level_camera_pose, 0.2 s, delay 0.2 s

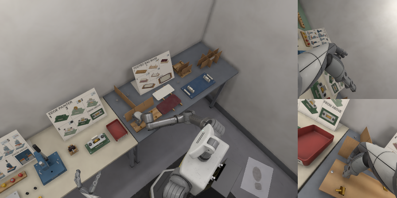R -46 1696 861, -14 99 -7, -61 -3 79, 0, tips 18 39 122, 19 63 124, 7 47 80, -11 43 72. L -284 1248 306, 5 -17 98, 100 -2 -6, 104, tips 9 10 133, 25 -112 135, 7 -113 135, -11 -113 131. Base. Camera 1735, 4 84 54, 100 -4 0
R488924465486599493439497579000t500500500i500500500m500500500r500500500 L429812326505483598600498494104t500500500i500500500m500500500r500500500 B500500500

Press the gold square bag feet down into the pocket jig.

R487925464501600508438495578000t500504500i501495499
